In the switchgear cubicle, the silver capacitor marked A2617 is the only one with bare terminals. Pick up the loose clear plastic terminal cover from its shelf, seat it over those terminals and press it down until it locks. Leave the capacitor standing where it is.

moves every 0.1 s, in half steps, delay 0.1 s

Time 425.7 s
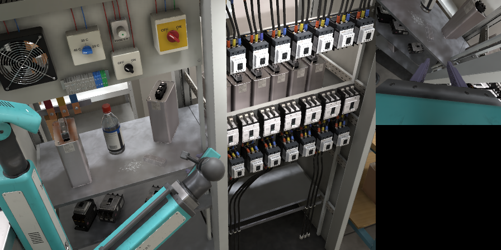C538 R486746508473562573564455562057e486712444

R425522539496482534500
R428522542496484534500
R433524542496484534500
R433524544496484534500
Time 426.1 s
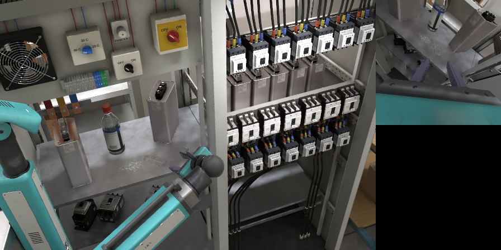C538 R470750517450555567565473571057e487719454

R440522544496484534500
R446520544496484534500
R453518541497484531500
R464516535497488527500
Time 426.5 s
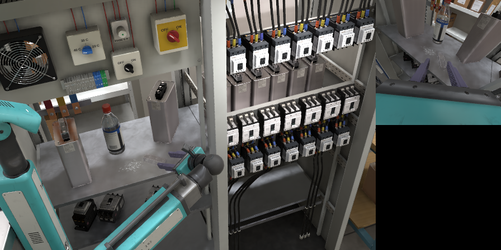C538 R457755526430542558560491579057e488730468

R475510524498492518500
R482506515498494511500
R490504508498496507500
hold
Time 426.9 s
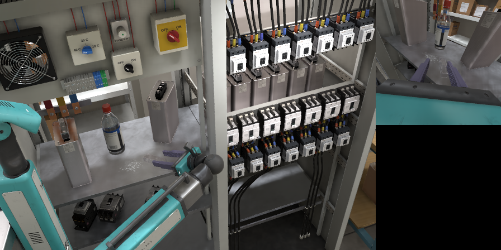C538 R452757531422533553556500583057e489737477

hold
hold
hold
R494510517
R486520535501502502500
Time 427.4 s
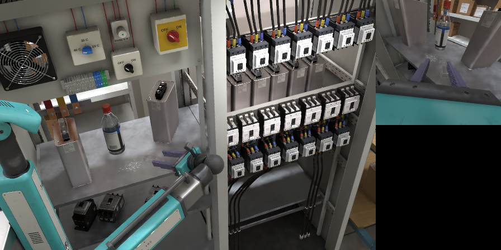C538 R452757532421533552555500583057e490738478

R475534552
R469544559503502501500
R468546551
R471540537
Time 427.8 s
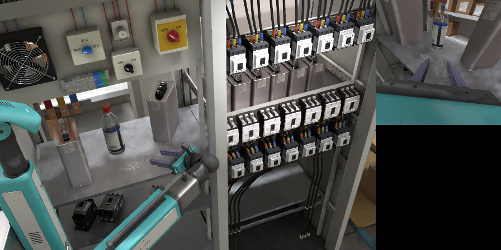C538 R447764541421531553556500583057e486744485

R475532524
R480524516
R488514509
hold
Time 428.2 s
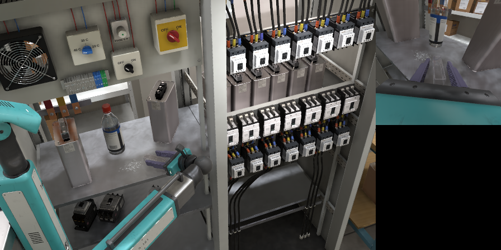C538 R442771547421531554556500583057e481751490

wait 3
R502498499500500500495
hold
R500500500
hold
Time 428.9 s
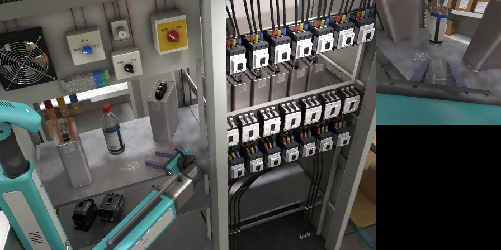C538 R441772548422531554556500583057e481751490

hold
R500500500500500500495
hold
R500500500500500500495
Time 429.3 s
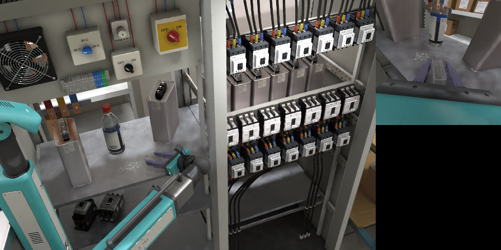C538 R441772548422531554556500583047e481751490

hold
R502500499500500500495
hold
R500500500500500500495
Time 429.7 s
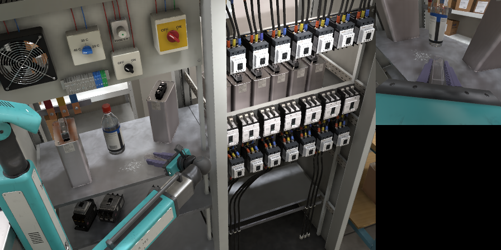C538 R441772548422531554556500583037e481751490

hold
R500498500500500500495
hold
R500500500500500500495
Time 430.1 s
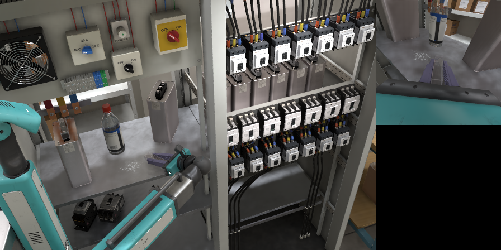C538 R441772548422531554556500583029e481751490

hold
hold
R502488499500502500500
R503470501500504500500
R507444506500510500500
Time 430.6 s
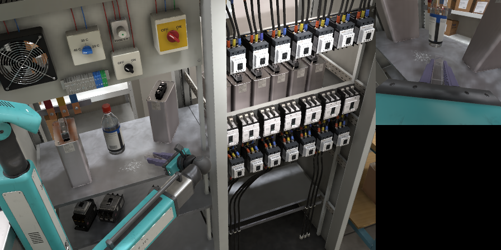C538 R441770548422531554557500582028e480750490

R513420512501522502500
R519402516501530502500
R522392519501534502500
R525390521500536500500
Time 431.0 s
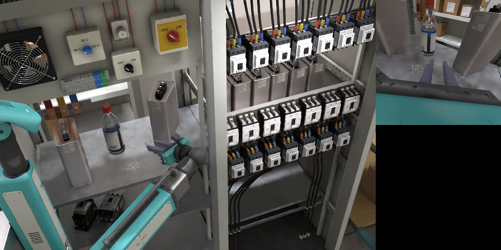C538 R444753550432531566570500571028e477737486

R527390522502538499500
R528390524503538501500
R530394527503540501500
R530402534501540502500
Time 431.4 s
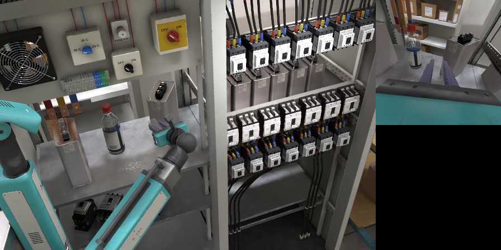C538 R450729555453532582587500550028e470718479

R529410538501538502500
R528422547502538499500
R526438559502540499500
R519454574500540500500
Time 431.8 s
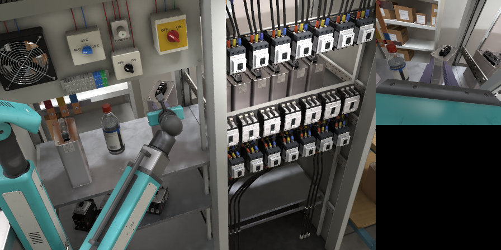C538 R456711564478531592597500523028e461702480

R512470589500538500500
R504486601502538499500
R498498608502536499500
R494504603500530500500
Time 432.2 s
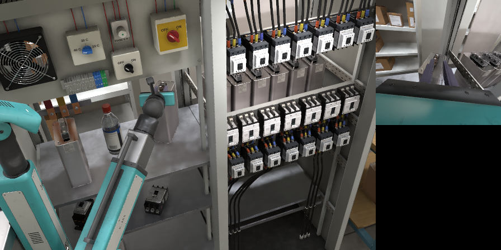C538 R458706584505531595600500495028e449696494

R493508588500524500500
R494508569500518500500
R494506547500512500500
R497504527500508500500
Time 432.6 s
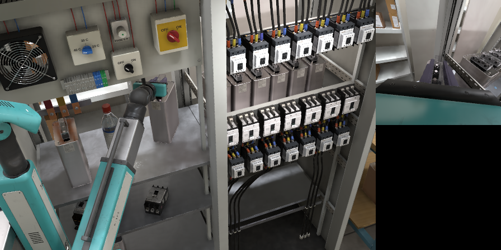C538 R457707601520531593598500479028e437696513

hold
hold
hold
hold
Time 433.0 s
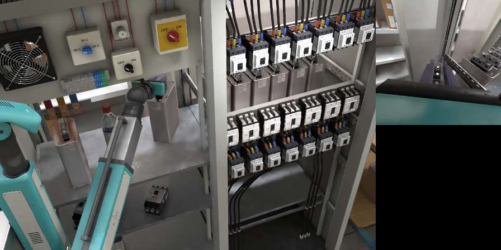C538 R457707603522531592597500476028e435696517

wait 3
R501500497
R502502495502502499500
R502502495504502499500
R501504497504500499500
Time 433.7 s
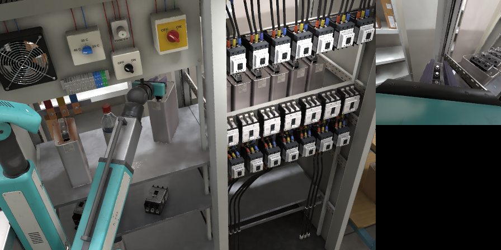C538 R457707602523530593597500476028e435696516

R501506497504500500500
R501508497504500500500
R499508498504500499500
R500510500
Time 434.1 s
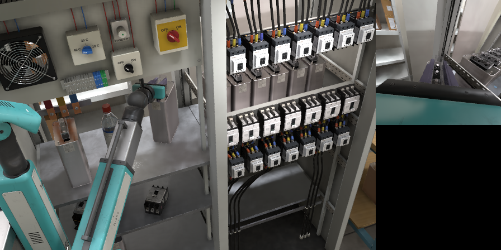C538 R457709602523527593597500476028e435699515

R502510499502500499500
R502510499
R500508500
hold
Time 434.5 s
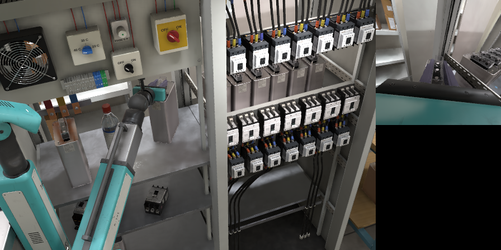C538 R457711602523526594597500476028e435702514

R500506504
R500506506
R501510508496500501500
R502510506493500503500
R503510501492500501500
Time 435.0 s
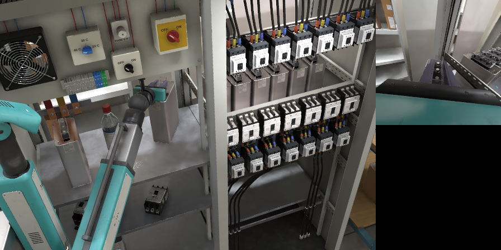C538 R457712603523527593597500476028e435702515

R502512499
R500512500498500501500
R500512500
R500512500498500501500
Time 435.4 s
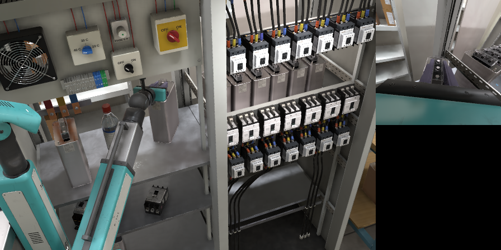C538 R457714603523531592597500476028e435702516

R501516502
R501518502496500501500
hold
hold
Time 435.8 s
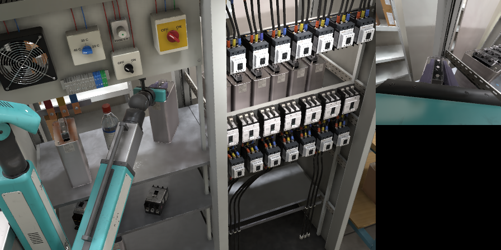C538 R457714603523531592597500476028e435703516

R501524504494500502490
R501528504
R502532506492500501500
R502536506490500502500
R503540507
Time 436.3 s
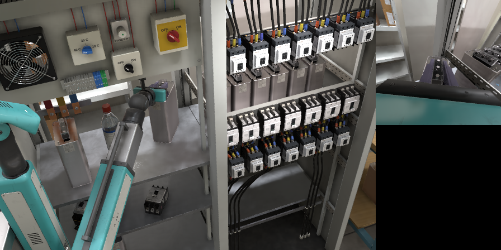C538 R457714603523531592597500476028e435703516

R503544507491500504500
hold
hold
R502536506
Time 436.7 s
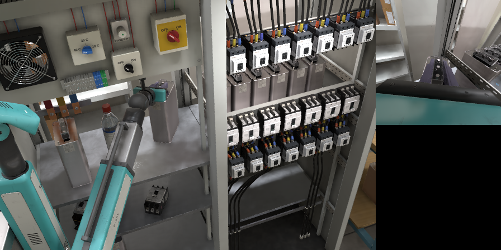C538 R457715603523531592597500476028e435703517

R502528506493500503500
R501522504494500502500
R503514501496500501500
R502506499498500501500
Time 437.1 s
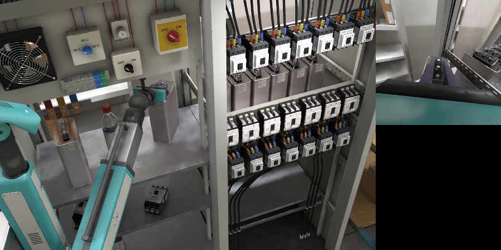C538 R457715603523531592597500476028e435703516

R502500499
R502498499500500500500
hold
hold
R502498499500500500521
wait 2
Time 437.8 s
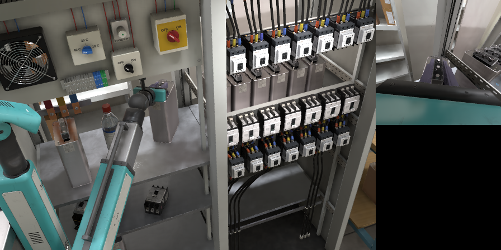C538 R457715603523531592597500476028e435702516

hold
hold
hold
R499500498
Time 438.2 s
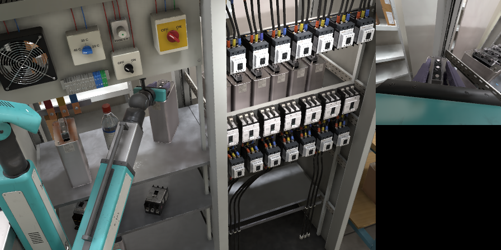C538 R457714603523531592597500476049e435702516

R497488493
R496472484502500499500
R495462476504500499500
R496458467506500498500
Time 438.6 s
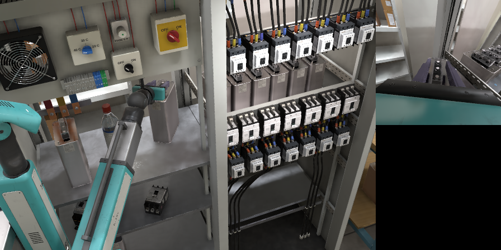C538 R456711600523530592597500476049e435700514

R490458446507500497500
R483462427509500496500
R478470414512500498500
R477482417512500498500
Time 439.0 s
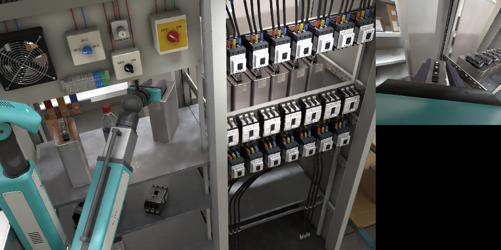C538 R454702588524524594597499476049e432696503

R480490430510500498500
R485494450506500500500
R492496473
hold
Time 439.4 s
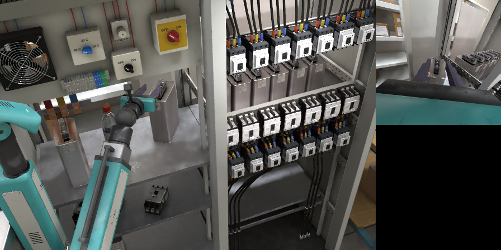C538 R450700574524518595597500476049e428700487

hold
hold
hold
hold
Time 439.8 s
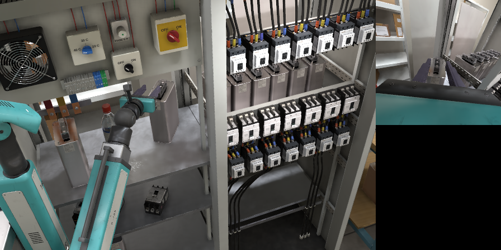C538 R450700574524518595597500476049e428699486

hold
hold
hold
hold
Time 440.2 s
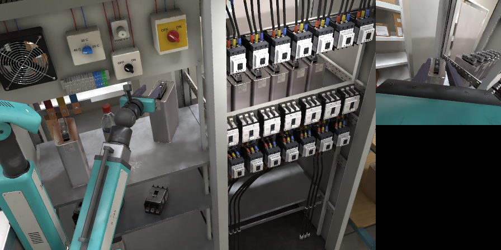C538 R450700574524518595597500476049e428699486

hold
hold
hold
hold
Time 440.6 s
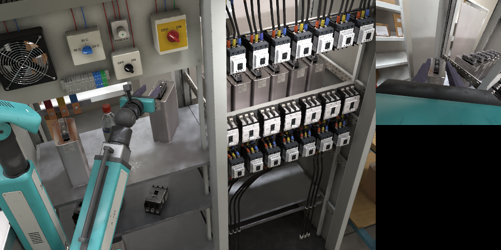C538 R450700574524518595597500476049e428699486

done
